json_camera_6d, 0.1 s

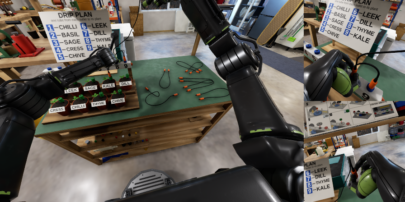R -39 -444 461, -74 5 67, 27 -89 37, 2, tips 19 34 106, 19 56 108, 7 45 63, -10 43 56, -22 41 51. L -223 -255 638, 28 -7 96, 88 42 -23, 1, tips 20 -35 106, 19 -56 108, 7 -45 62, -10 -43 56, -21 -42 51. Base. Camera 493, 0 -67 -74
{"right": {"position": [-0.039, -0.444, 0.461], "rotation": [-0.617, -0.455, -0.643, 0.271, -0.889, 0.369], "gripper": 0.002, "thumb": [0.019, 0.034, 0.106], "index": [0.019, 0.056, 0.108], "middle": [0.007, 0.045, 0.063], "ring": [-0.010, 0.043, 0.056], "little": [-0.022, 0.041, 0.051]}, "left": {"position": [-0.223, -0.255, 0.638], "rotation": [0.386, -0.904, -0.183, 0.877, 0.421, -0.230], "gripper": 0.001, "thumb": [0.020, -0.035, 0.106], "index": [0.019, -0.056, 0.108], "middle": [0.007, -0.045, 0.062], "ring": [-0.010, -0.043, 0.056], "little": [-0.021, -0.042, 0.051]}, "base": [0.000, 0.000, 0.000]}

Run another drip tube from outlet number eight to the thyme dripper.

{"right": {"position": [-0.039, -0.444, 0.461], "rotation": [-0.617, -0.454, -0.643, 0.271, -0.889, 0.368], "gripper": 0.000, "thumb": [0.018, 0.039, 0.103], "index": [0.020, 0.047, 0.102], "middle": [0.007, 0.045, 0.063], "ring": [-0.010, 0.042, 0.056], "little": [-0.021, 0.041, 0.052]}, "left": {"position": [-0.223, -0.255, 0.637], "rotation": [0.386, -0.904, -0.184, 0.877, 0.421, -0.229], "gripper": 0.000, "thumb": [0.019, -0.044, 0.101], "index": [0.021, -0.048, 0.103], "middle": [0.007, -0.044, 0.067], "ring": [-0.010, -0.042, 0.060], "little": [-0.021, -0.040, 0.054]}, "base": [0.000, 0.000, 0.000]}
